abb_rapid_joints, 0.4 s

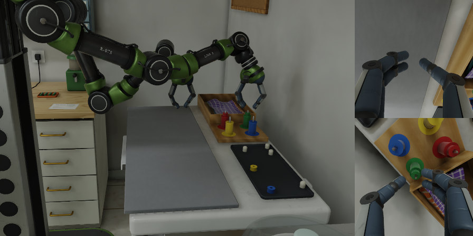R joints -21 59 48 -30 -81 -131, 776 -7 118, -1 1 -100, -86 50 2, 27, tips 0 -23 146, 12 22 147, -12 22 147. L joints -15 14 123 -10 -97 -169, 530 123 80, 0 0 -100, 100 1 0, 19, tips 0 18 145, 12 -17 146, -12 -17 146. Torso joints 548. Base. Camera 342 -1245 513, 12 93 -34, 99 -12 2
T_ROB_R: MoveAbsJ [-21.2,59.0,48.2,-29.8,-81.2,-130.6], vmax, fine, tool0;
T_ROB_R: g_MoveTo 27.5;
T_ROB_R: Set_thumb [0.0,-23.0,145.5];
T_ROB_R: Set_index [11.5,21.5,146.9];
T_ROB_R: Set_middle [-11.5,21.7,146.7];
T_ROB_L: MoveAbsJ [-14.9,13.5,122.7,-10.1,-96.9,-169.2], vmax, fine, tool0;
T_ROB_L: g_MoveTo 18.6;
T_ROB_L: Set_thumb [0.0,18.4,145.0];
T_ROB_L: Set_index [11.5,-17.3,146.1];
T_ROB_L: Set_middle [-11.5,-17.3,146.1];
Set_torso [547.5];
Set_base [0.0,0.0,0.0];

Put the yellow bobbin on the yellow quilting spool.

T_ROB_R: MoveAbsJ [-17.1,52.7,61.7,-27.5,-85.8,-137.5], vmax, fine, tool0;
T_ROB_R: g_MoveTo 27.7;
T_ROB_R: Set_thumb [0.0,-23.1,145.5];
T_ROB_R: Set_index [11.5,21.7,146.9];
T_ROB_R: Set_middle [-11.5,21.8,146.6];
T_ROB_L: g_MoveTo 19.2;
T_ROB_L: Set_thumb [0.0,18.5,145.0];
T_ROB_L: Set_middle [-11.5,-17.3,146.0];
